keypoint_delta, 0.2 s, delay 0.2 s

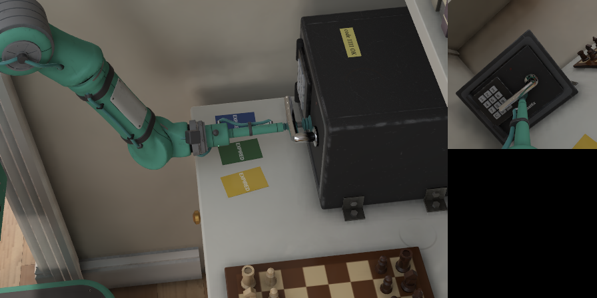R 120 1096 969, 99 -2 10, 10 50 -86, 40. Camera 2021, -3 77 64, 100 5 0

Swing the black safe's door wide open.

R496525458502505499500506498
